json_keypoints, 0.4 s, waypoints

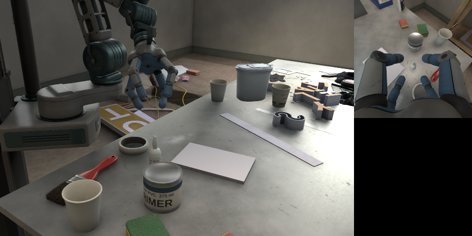R 332 -250 178, 4 -72 -70, -76 43 -49, 68, tips 0 -44 157, 43 0 157, 0 43 157, -43 0 157. Camera 248 -1027 450, 18 91 -39, 98 -18 2
{"arm": {"points": [327.5, -164.1, 261.6, 365.9, -268.9, 199.5, 299.0, -231.2, 156.6], "thumb": [0.0, -43.9, 156.9], "index": [43.1, 0.0, 157.2], "middle": [0.0, 43.0, 157.2], "ring": [-43.0, 0.0, 157.2]}}

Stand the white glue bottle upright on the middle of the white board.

{"arm": {"points": [330.9, -175.9, 214.6, 362.5, -281.6, 149.9, 300.0, -236.7, 106.4], "thumb": [0.0, -44.2, 157.0], "index": [43.4, 0.0, 157.3], "middle": [0.0, 43.3, 157.3], "ring": [-43.4, 0.0, 157.3]}}
